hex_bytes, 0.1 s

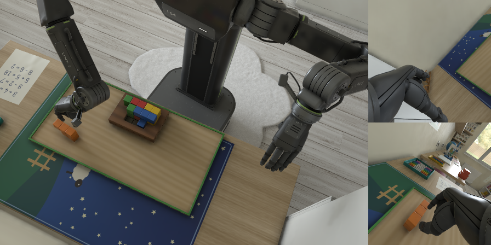R -302 914 440, -8 98 -18, -92 0 40, 20, tips 13 17 104, 13 62 105, 5 36 62, -9 34 55, -18 33 50. L 269 697 283, 0 100 0, 53 0 85, 81, tips 13 10 103, 18 -89 104, 3 -90 105, -11 -90 102, -24 -88 86. Base. Camera 1006, 6 90 44, 100 -7 0

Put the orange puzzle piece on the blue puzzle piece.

81381982C7F080083FC04800800800800800800800800800800800800800800800800800800800800800000800800800800800800800800800800800800800800800800800800
